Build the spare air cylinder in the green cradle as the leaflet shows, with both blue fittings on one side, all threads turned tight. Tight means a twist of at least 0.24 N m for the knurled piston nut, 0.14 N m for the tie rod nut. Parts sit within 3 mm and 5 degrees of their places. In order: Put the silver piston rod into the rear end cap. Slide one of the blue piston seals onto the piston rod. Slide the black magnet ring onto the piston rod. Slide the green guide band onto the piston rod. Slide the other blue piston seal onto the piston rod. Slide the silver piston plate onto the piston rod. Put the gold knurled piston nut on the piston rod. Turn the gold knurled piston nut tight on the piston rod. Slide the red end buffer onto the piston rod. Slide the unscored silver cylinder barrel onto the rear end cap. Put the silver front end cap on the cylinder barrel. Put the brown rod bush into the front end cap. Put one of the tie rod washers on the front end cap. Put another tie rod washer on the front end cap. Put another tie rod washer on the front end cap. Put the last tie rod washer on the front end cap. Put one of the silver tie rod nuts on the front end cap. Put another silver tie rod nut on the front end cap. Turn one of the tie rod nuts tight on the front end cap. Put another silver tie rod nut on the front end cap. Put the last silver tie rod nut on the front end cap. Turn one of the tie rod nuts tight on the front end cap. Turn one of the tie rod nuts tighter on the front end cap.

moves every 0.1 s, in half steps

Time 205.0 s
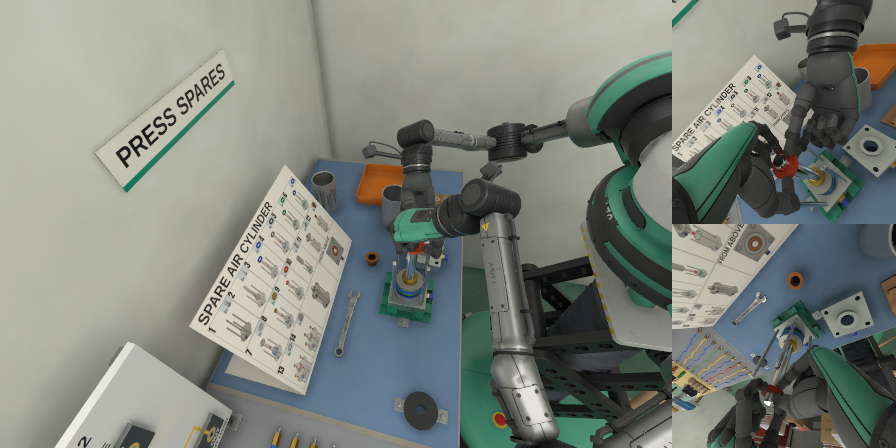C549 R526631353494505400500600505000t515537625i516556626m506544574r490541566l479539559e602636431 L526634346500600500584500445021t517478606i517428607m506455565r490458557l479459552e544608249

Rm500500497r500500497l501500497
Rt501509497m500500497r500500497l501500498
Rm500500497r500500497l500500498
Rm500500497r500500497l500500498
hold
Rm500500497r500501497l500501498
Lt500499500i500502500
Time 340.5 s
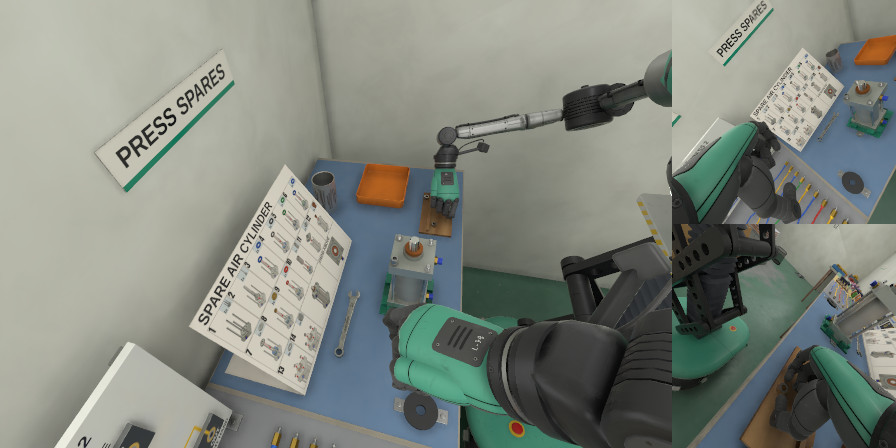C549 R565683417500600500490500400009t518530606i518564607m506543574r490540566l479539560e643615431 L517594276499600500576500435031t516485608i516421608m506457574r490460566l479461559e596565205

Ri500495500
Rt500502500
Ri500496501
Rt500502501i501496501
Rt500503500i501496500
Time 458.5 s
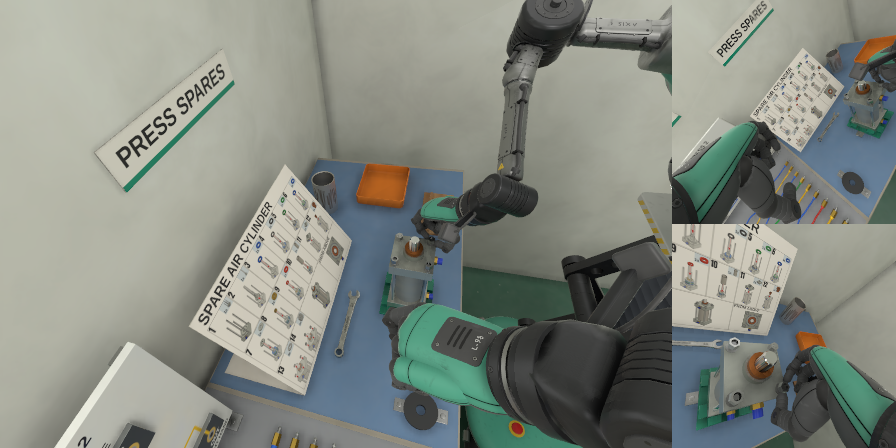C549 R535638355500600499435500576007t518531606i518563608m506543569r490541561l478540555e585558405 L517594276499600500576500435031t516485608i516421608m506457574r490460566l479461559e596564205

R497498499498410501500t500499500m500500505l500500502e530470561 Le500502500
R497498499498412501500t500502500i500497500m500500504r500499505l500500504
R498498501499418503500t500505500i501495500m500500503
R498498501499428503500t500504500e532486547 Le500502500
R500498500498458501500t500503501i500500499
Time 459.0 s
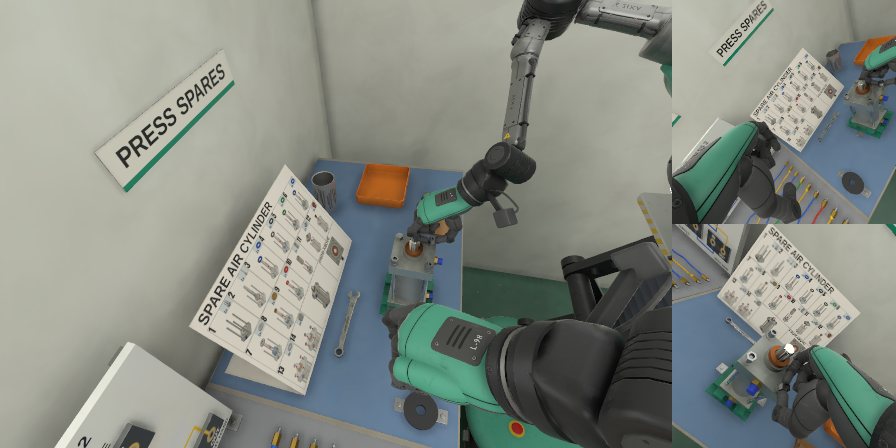C549 R535638355500600500401500512003t518534606i518560608m506543574r490540566l478539559e594552420 L517594277499600500576500435031t516485608i516421608m506457574r490460566l479461559e596565205

R502500499498490501500t500499500i500498499
R501500497500516500500t500502498i501494497m500500498r500500498l500500499
R500500500499536498500t501506495i502490495m500500497r500500497l501500497
R502500499499562498500t501507496i502490495m500500497e471508461
R504500500502582499500t501507497m500500497r500500497l501501497
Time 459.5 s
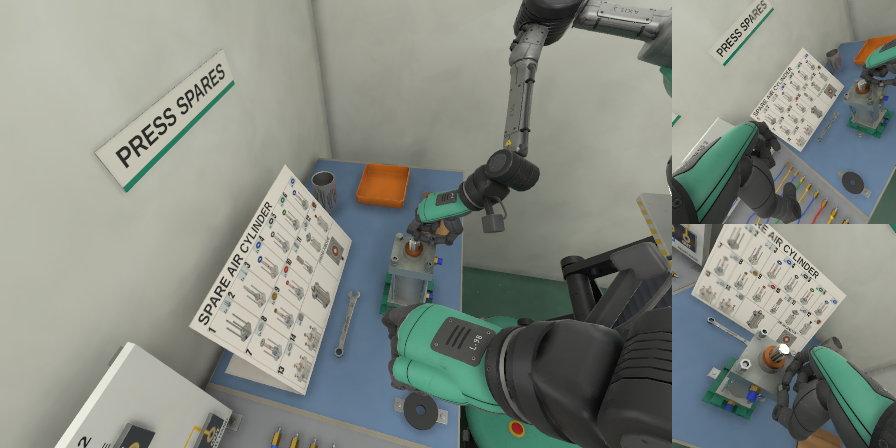C549 R535638355500600499410500543001t518535605i519559607m506543571r491540563l479539557e592553417 L516594277499600500576500435031t516485608i516421608m506457574r490460566l479461559e596565205

R504498500502590499500i501491496m500500497r500500497
R504498498501594497500m500500497l500500498e468528436
R504500498501594497500m500500497r500500497l500500498
R504500498504592498500m500500497l500500498e478530437
R504500498503592496500m500500497r499500497l500501498
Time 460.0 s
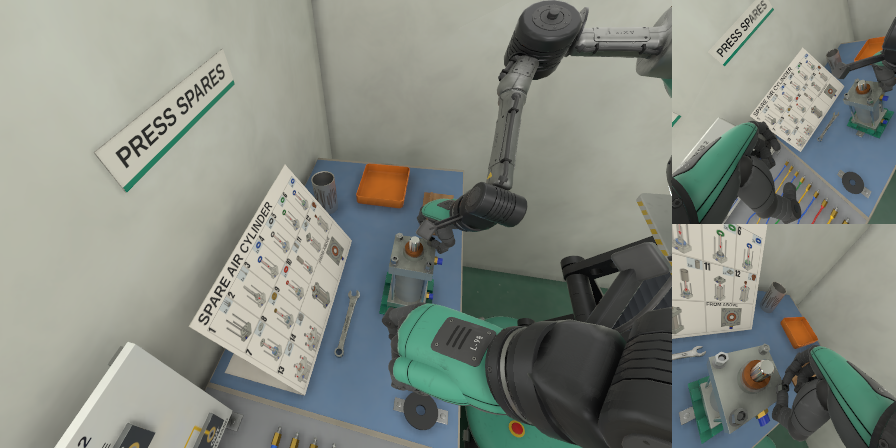C549 R535638354500600500475500597001t518535606i519558608m506543566r491540559l479540553e584561400 L516594276499600500576500435031t516485608i516421608m506457574r490460566l479461559e596565205

R504500498501590497500
R504500498502582499500t500508496m500501498r500501498l500501498
R504500498502570499500t500506497i501494497r500501499e494524465
R503500501500540500500t500502499i500498499m500500501r500500501l500500501
R503500501498510501500t500499500i500501500
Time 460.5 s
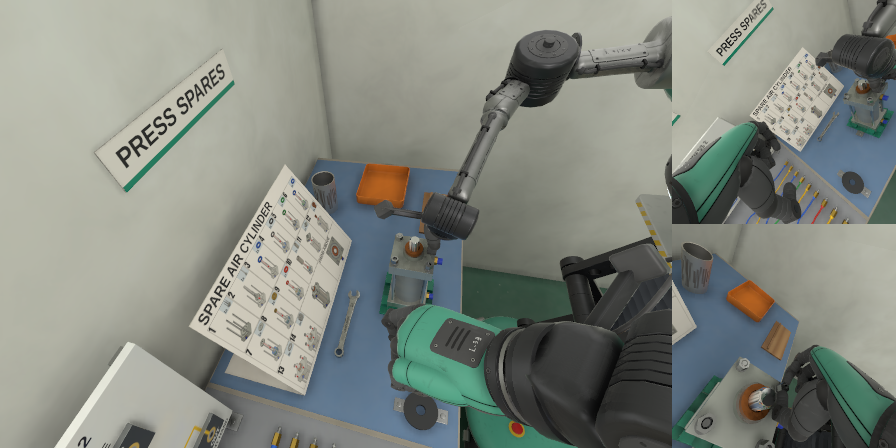C549 R536638354500600500533500594002t518534606i519558608m506544565r490540558l478541552e581569390 L516594276499600500576500435031t516485608i516421608m506457574r490460566l479461559e595566205

R503498501498484501500t500499500i500502500
R501500502498464501500t500498500i500503500
R500500504499438503500t500497501i500503500
R500498504499418503500e508464543
R499498503499410503500t500498500
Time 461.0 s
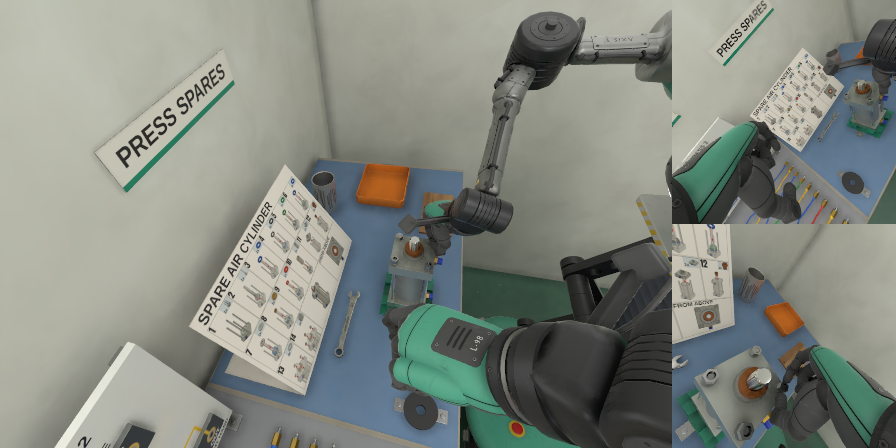C549 R536638354500600499482501598008t519530607i519562608m506544565r490540559l478541553e582564396 L517594276499600500576500435031t516485608i516421608m506457574r490460566l479461559e596566205

R499498503499410503500t499500499i499501500m500500502r500500502l500500501
R499498503499410503500m500500505r500500504l500500503e521464555
R498498501498410501500m500500506r500500504l501498505
R498500501498410501500m500500506r500500504e530468559
R498502501499410503500t500503500i501497500m500500504r500500504l501499504
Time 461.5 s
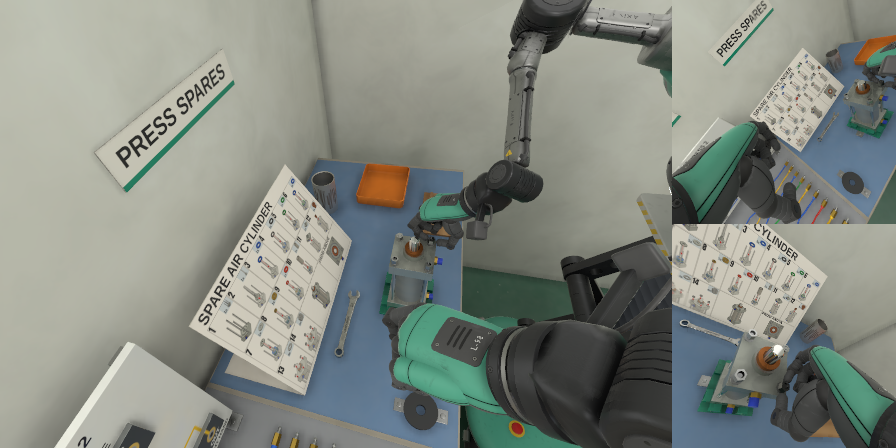C549 R535638355500600499413500550008t518531606i518563608m506543572r490540564l479539558e589555411 L517594276499600500576500435031t516485608i516421608m506457574r490460566l479461559e596565205

R497498499499416503500t500505500i501495500l500500502
R497498499498430501500i500497500
R500498500498458501500i500500499m500500501e519490524
Rt500498499i500497498
Rt500502498i501493497m500500498r500501498l500500499
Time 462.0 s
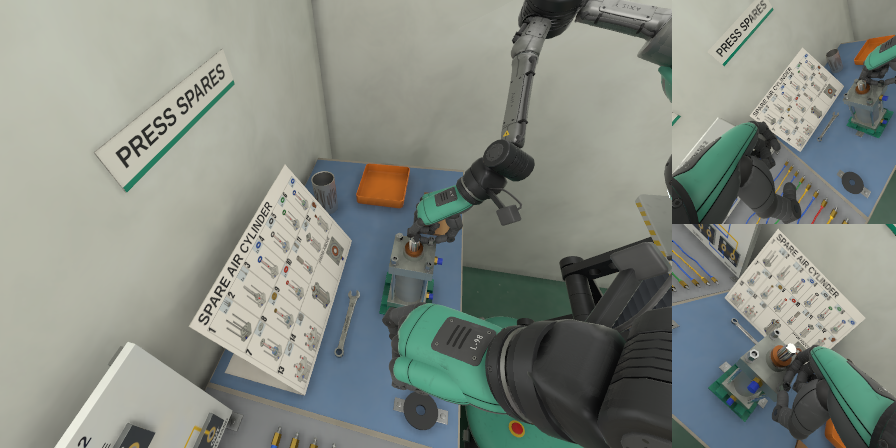C549 R535638355499600499400500509004t518534606i518561608m506543574r490540566l479539559e595552421 L517594277499600500576500435031t516485608i516421608m506457574r490460566l479461559e595566205

Rt501505497i502491496m500500497r500500497l501500497
R500500500500504500500t501507497i502490495m500500497r500500497
R503500501500518500500m500500497r500500497l501501497
R504500500499536498500t501507497i502490495m500500497r500500497
R504500498501562497500t500507497m500500497r500500497l500500498
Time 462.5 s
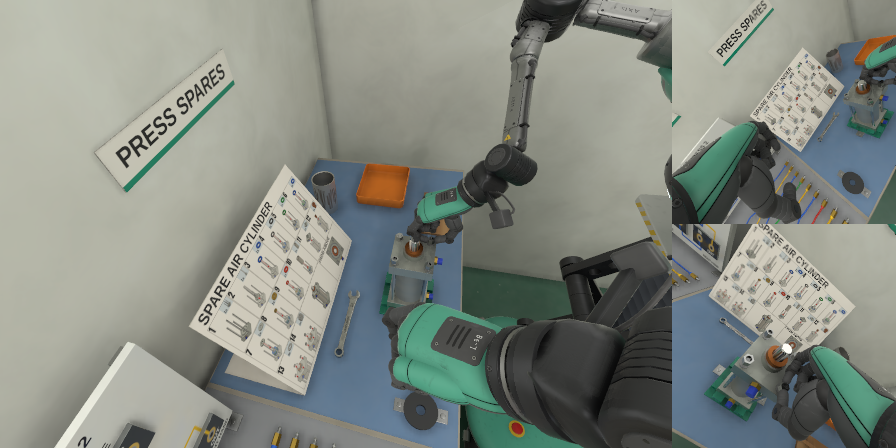C549 R535638355500600499404500528001t518535605i519560608m507543569r490540561l479540555e593553419 L516594277499600500576500435031t516485608i516421608m506457574r490460566l479461559e595566205

R504500498501582497500i501490495m500500497r500500497l500500498e464516442
R504500498502590499500m500500497l500500498
R504500498502592499500m500500497r500501497l500501498
R504502500501592497500e472530436
R504502500501592497500m500501498l500501498
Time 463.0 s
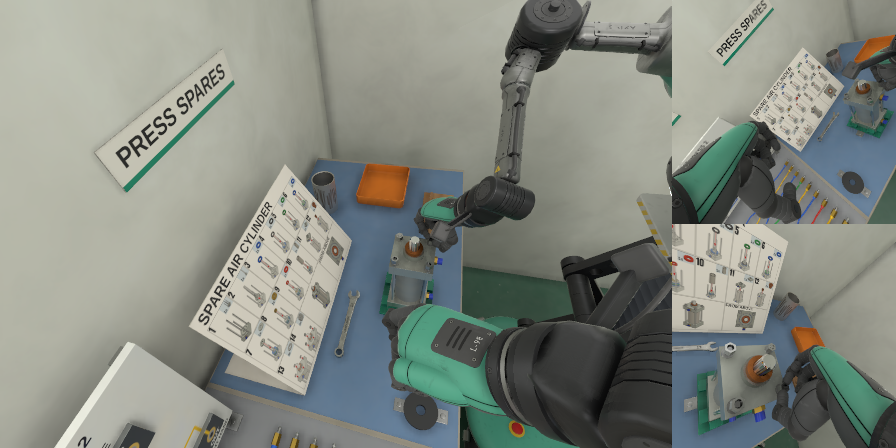C549 R535638355500600499458501591001t518535606i518559608m507544565r490541557l479541552e585559403 L516594276499600500576500435031t516485608i516421608m506457574r490460566l479461559e596565205

R504500498501592497500
R504500498501590497500m500501498r499501499l500501499
R504500498501584497500e491530455
R504500498502570499500t500506497i501493496
R504500500502540499500t500502499i500498499m500500501r501500500
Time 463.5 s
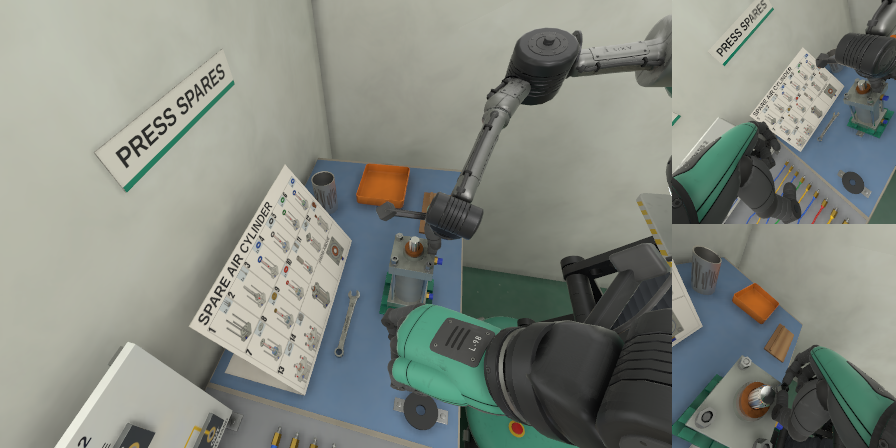C549 R536638354500600500531500595002t519534606i518558608m507545563r490542556l478542551e581568390 L516594276499600500576500435031t516485608i516421608m506457574r490460566l479461559e596565205

R503500501500510500500t500499500i500501500l500499500
R503500501498484501500i500502500
R502500504498464501500t500498500i500503500r500499500
R500498504499440503500t500497500i500503500
R499498503499418503500e508464543
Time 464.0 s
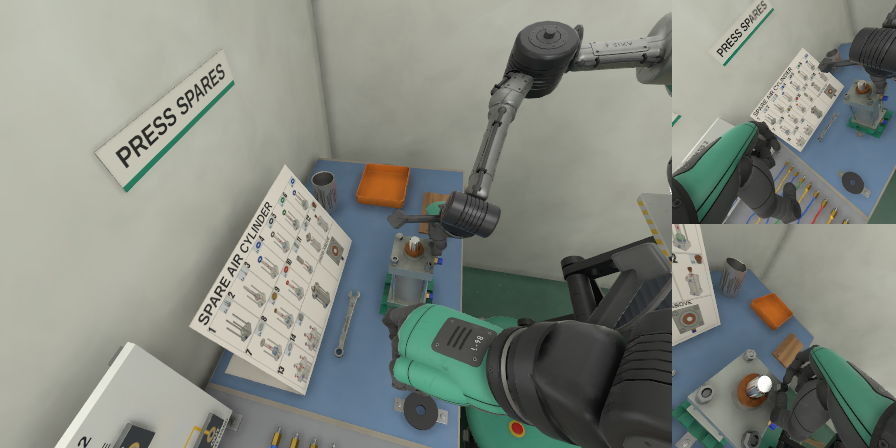C549 R536638354500600500499500600007t519531606i518562608m507545564r491541556l478541551e582567394 L517594276499600500576500435031t516485608i516421608m506457574r490460566l479461559e596565205

R499498503499410503500
R499498503498408501500t499500500i499501500m500499504r500500503l501499503
R498498501498408501500m500499507r500499503e521466559
R498500501499410503500m500499507r499499507l501499506 Le500500500
R498500501499410503500m500500506
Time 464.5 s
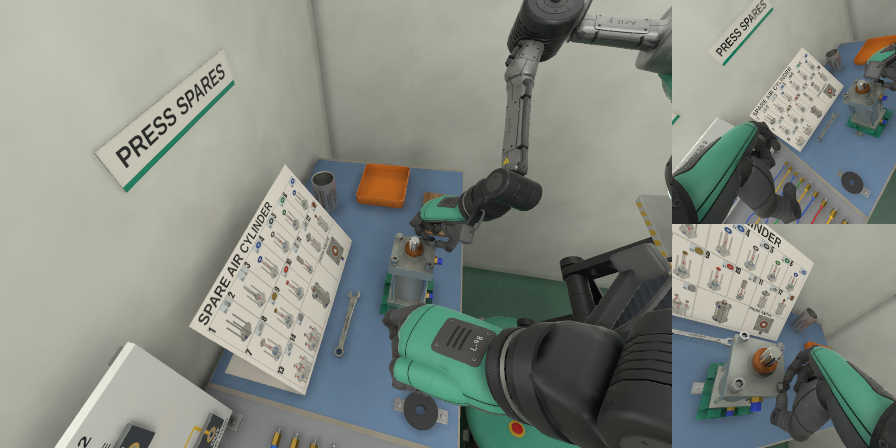C549 R535638355500600500423500564008t518531606i518563608m507543571r490540562l479539556e587557408 L517594276499600500576500435031t516485608i516421608m506457574r490460566l479461559e595566205

R497494499498412501500t499502501i500497500m500500504r500500506l500500505
R501502502498418501500t500505501i501495500l500500503e536486558
R498498501498430501500i501497500
R500500500498458501500t500503500i500500499
R499500498498490501500t500497499i500498498
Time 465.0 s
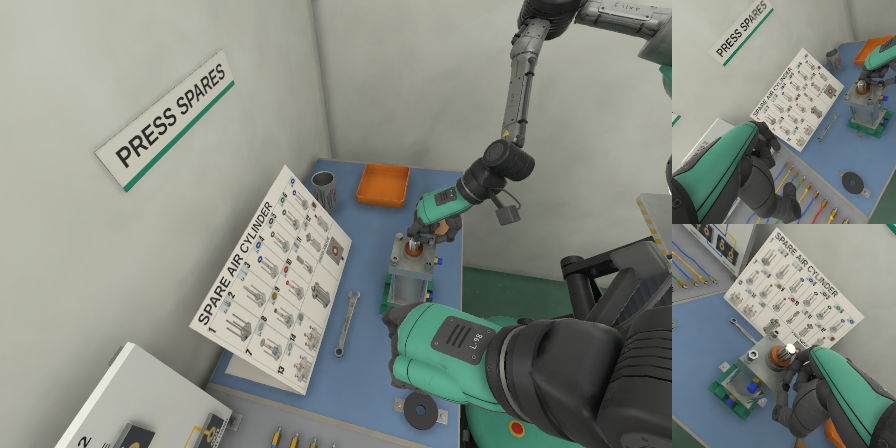C549 R535638355500600500400500510003t518535607i518562608m507543574r491540566l479539560e595553421 L516594277499600500576500435031t516485608i516421608m506457574r490460566l479461559e596565205

R500500500500516500500t500501498i501494497m500500499r500501498l500500499
R502500499500536500500t501505496i502491496m500500497r500500497l500500497e484504477
R503500501499560498500t501508496i502490495l501500497
R504500500501582497500m500500497r500500497e465516444
R504500500502592499500i501490495m500500497r500500497l501501498
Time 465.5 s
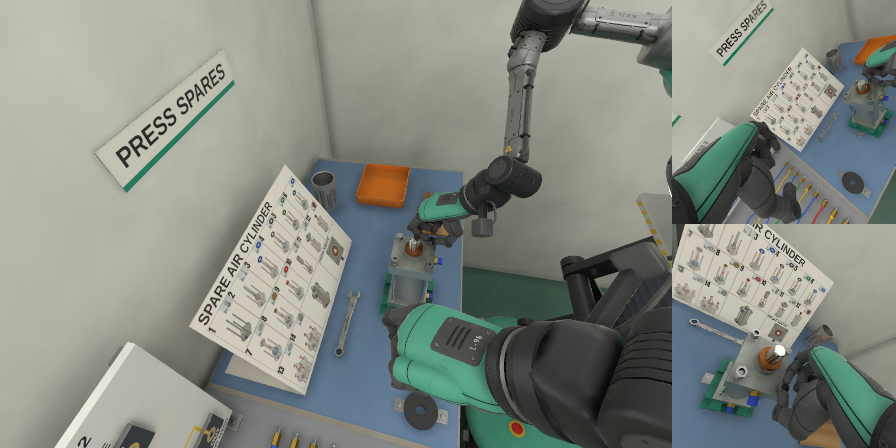C549 R535638355500600499418500558002t518535605i519560608m507543570r491540563l479539557e590555414 L516594276499600500576500435031t516485608i516421608m506457574r490460566l479461559e596565205

R504500498502592499500m500500497l500500498e468526436
R504500498501592497500m500500497r500500497l500500498
R504500498501592497500i502491496m500500497l500500498
R504500498503592496500m500500497r499500497l500501498e483534444
R504500498503590496500
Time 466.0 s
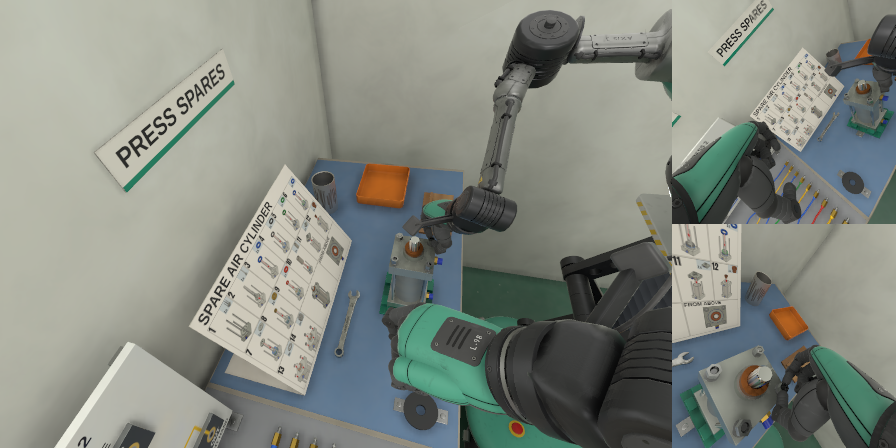C549 R536638354500600499491501600002t518534606i519559608m507544565r490540559l479540553e583564398 L516594276499600500576500435031t516485608i516421608m506457574r490460566l479461559e596565205

R504500498502584499500m500501497r500501498l500501498
R504500498502570499500t500506498i501494497m500501499r500501499e496516464
R502500499500540500500t500502499i500498499m500500501r500500501l501500500
R500500500500510500500t500499500i500501500l500499501
R501500502498484501500i500502500
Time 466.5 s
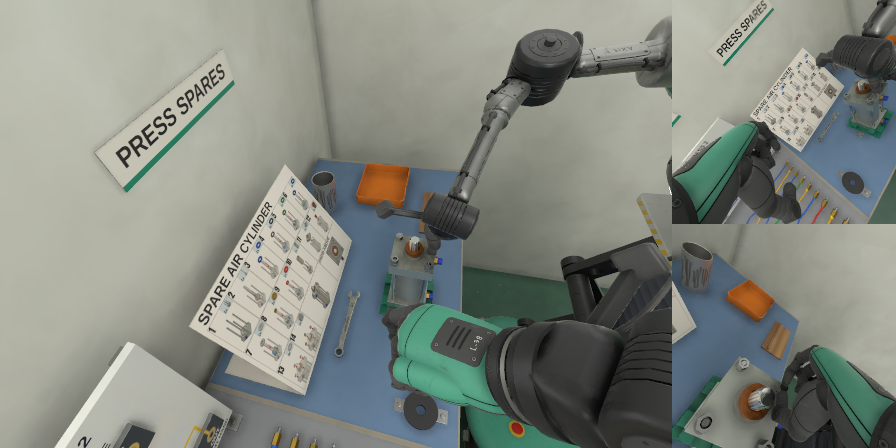C549 R536638354500600500531500595004t518533606i519559608m507544565r490540559l479540553e581568390 L516594276499600500576500435031t516485608i516421608m506457574r490460566l479461559e596565205

R501500502498464501500t500498500i500503500
R501500502499440503500t500497500e504474530
R499498503499420503500
R499498503498410501500t499499500i499502500m500499503r500500502l501500502e512458546
R499498503498408501500m500500506l500500503
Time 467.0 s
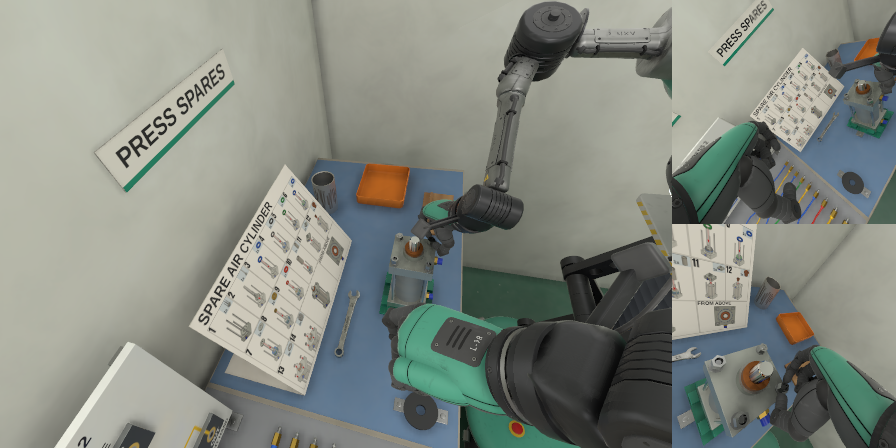C549 R536638354500600499465501594008t518530606i518563608m507543567r490540560l479540554e583561398 L516594276499600500576500435031t516485608i516421608m506457574r490460566l479461559e596565205

R499498503499410503500m500500506r500501504
R501500502499410503500m500500505r500500504e524470557
R498498501499410503500t500500501r500500504l500500502
R498498501498410501500t500502501i500497500m500500502r500500503l501499504
R497498499498418501500t500505500i500495500e535480556
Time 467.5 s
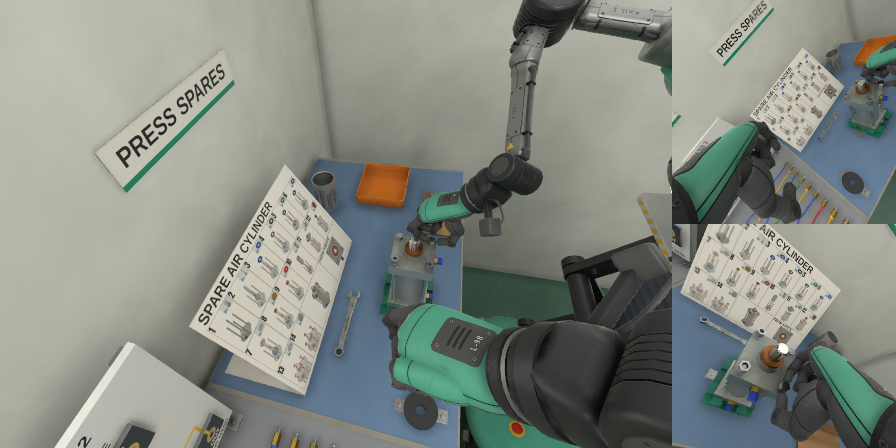C549 R535638355500600500406500535006t518531607i518562608m507543574r490540565l479539559e590553415 L517594276499600500576500435031t516485608i516421608m506457574r490460566l479461559e596565205

R498498501498430501500i500495500 Le498504501
R500500500498458501500t500503500i500500499
R499496498498490501500
R502502499500516500500t500500499i501496498l500500499
R501500497500536500500t501503497i502491497m500500497r500500497l500500498
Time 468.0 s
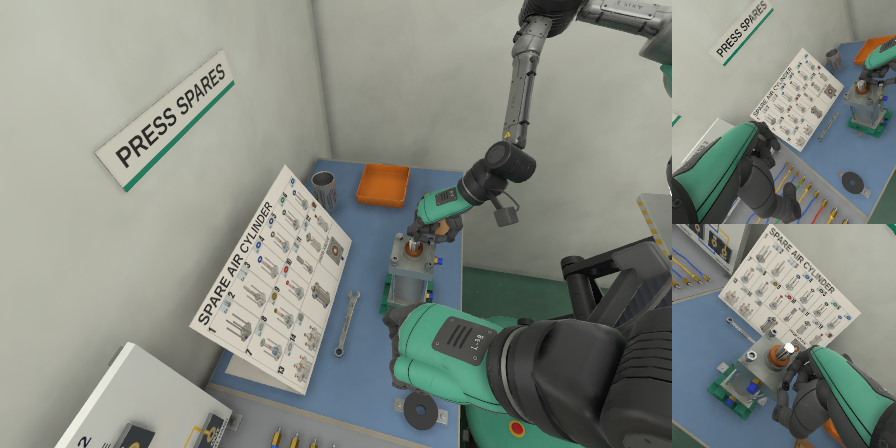C549 R535638355500600499402500518003t517535606i518561608m507543574r490540566l479539559e594551420 L517594277499600500576500435031t516485608i516421608m506457574r490460566l479461559e596565205

R502500499500560500500t501505496i502490496l501500497
R502500499501582497500t501506496i502490495m500500497r500500497e465518444
R504500500501592497500t501506497i501492496m500500497r500500497l501501497
R505498497502594499500t501508497i501491496m500500497r500500497
R505498497504594498500m500500497r500500497l500500498e472530436
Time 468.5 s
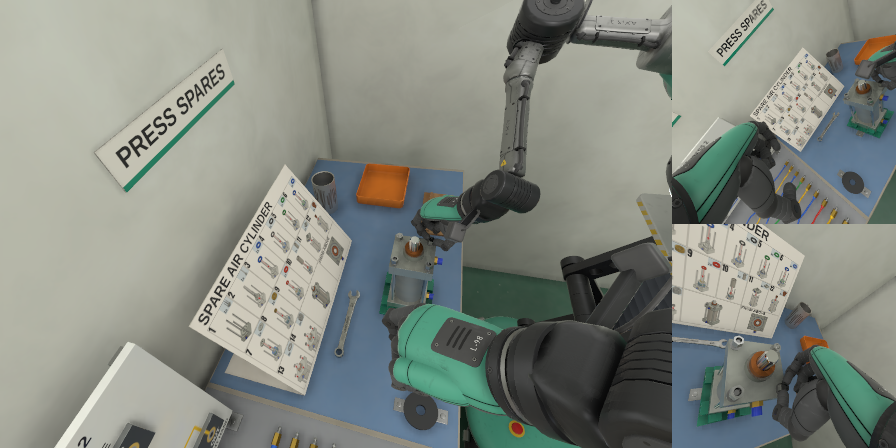C549 R535638355499600499443500582001t518535605i518559608m507543568r490540561l479540555e586557407 L516594276499600500576500435031t516485608i516421608m506457574r490460566l479461559e596565205

R504500498503592496500m500500497r500500497l500500498
R504500498501592497500m500500497l500500498
R504500498502590499500e488532450
R504500498502582499500m500501497r499501498l500501498
R504500498501570497500t500506497i501493496m500501499r500501499l500501499
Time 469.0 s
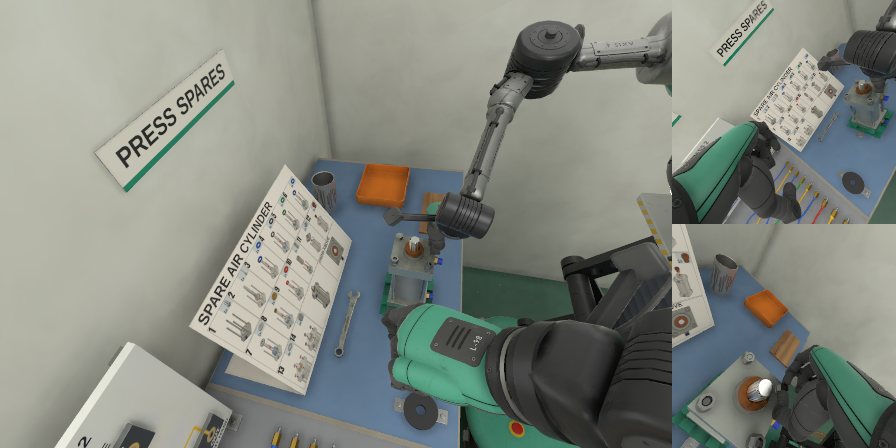C549 R536638354500600500521500598002t518535606i518558608m507544564r490541557l479540552e582566392 L516594276499600500576500435031t516485608i516421608m506457574r490460566l479461559e596565205

R503500501499542498500t500502499i500498499m500500501r500500501
Rt500499500i500501500l500499501
Rt500499500i500502500
Rt500498500i500503500
Rt500497501i500503500
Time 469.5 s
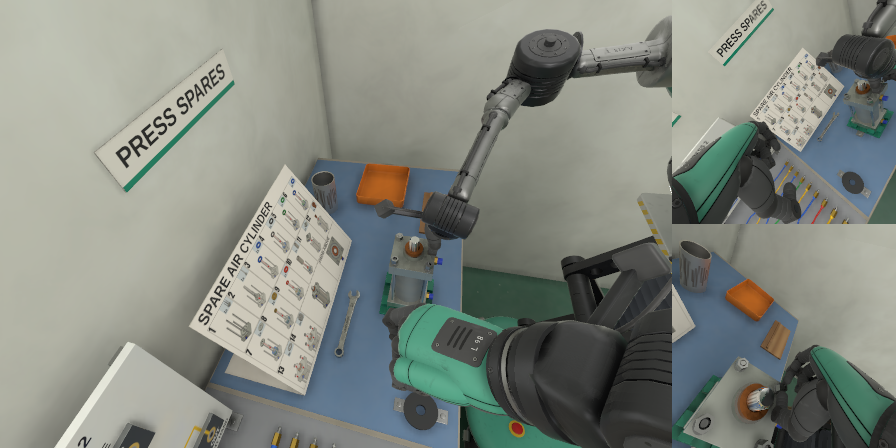C549 R536638354500600499533501594004t518533606i518560608m507544565r490540559l478540553e581568390 L517594276499600500576500435031t516485608i516421608m506457574r490460566l479461559e596565205

Rt500498500
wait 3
R500498500
Ri500501500m500500503r500500502l501500502
Rt499500500m500500505r500500504l500500502
Rm500500506l500500504
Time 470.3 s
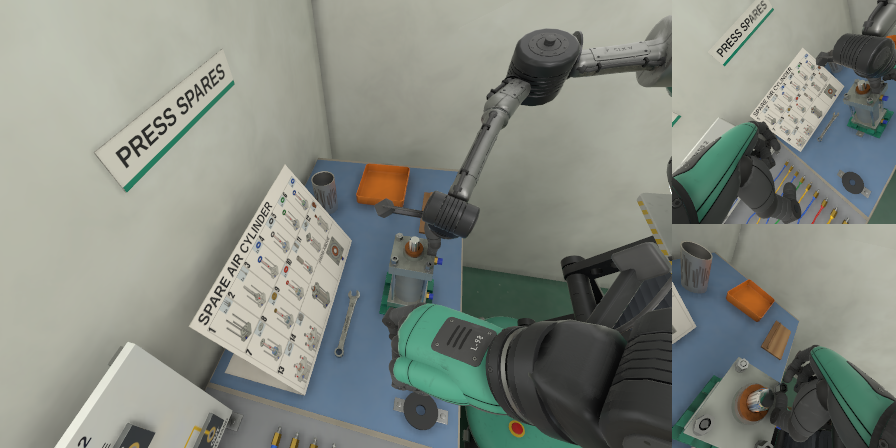C549 R536638354500600499533501595008t518531606i518563608m507543569r490540562l479539555e581568390 L517594276499600500576500435031t516485608i516421608m506457574r490460566l479461559e596565205

Rm500500505r500500504
R500500500501492502500r500500502l500500503
R500500500503476501500m499500502r500500502
R500498500500454500500r500500502l500500502
R499498503500430500500i499500500m500500501e504468531
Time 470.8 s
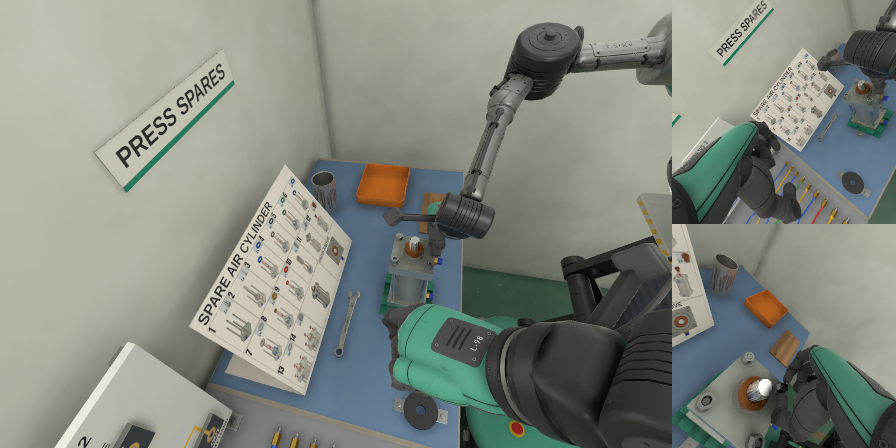C549 R536638354500600500508500600008t517531606i518563608m506543574r490540565l478539559e582567392 L516594276499600500576500435031t516485608i516421608m506457574r490460566l479461559e596565205

R499500503501414502500l501500501
R499500503499410503500
R499498503498410501500e518460554
R498498501498408501500
R498498501498408501500
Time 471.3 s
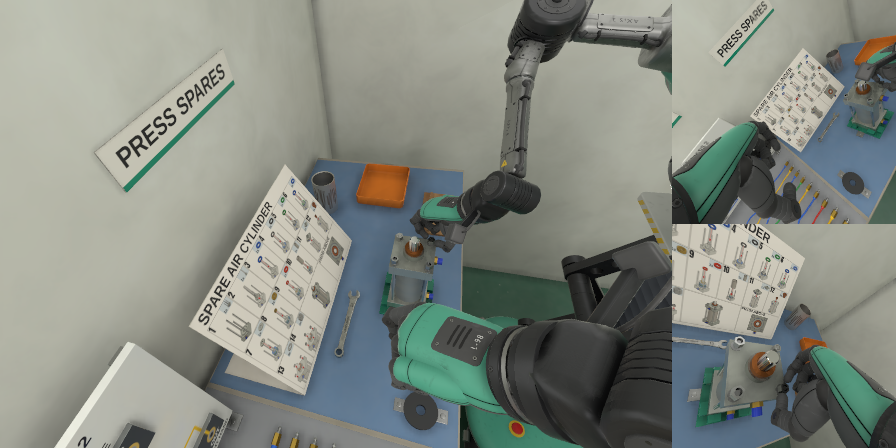C549 R535637355499600500429499570008t517531606i518563608m506543574r490540566l479539559e586556406 L517594276499600500576500435031t516485608i516421608m506457574r490460566l479461559e596564205

R500500500500410500500e529476564
R498498501500414500500t500505500i501495500
R498500501498422501500e534486555
R497498499498444501500i500497500
R500500500498474501500t500499500i500498499
